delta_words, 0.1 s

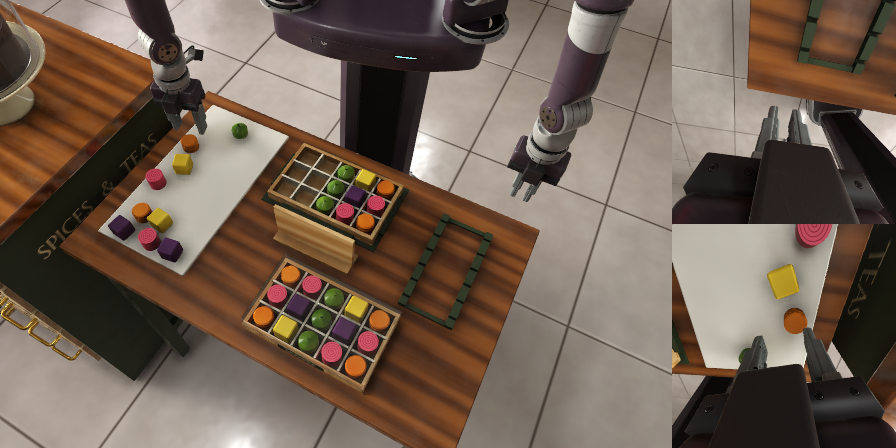R -331 843 783, 0 100 0, -98 0 21, 50. L 380 826 588, 0 100 -1, -88 0 48, 16. Base. Camera 939, 0 85 52, 100 0 0

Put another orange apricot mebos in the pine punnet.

R left 17 down 17 away 6 cw 3 open 1 L right 0 B500500500
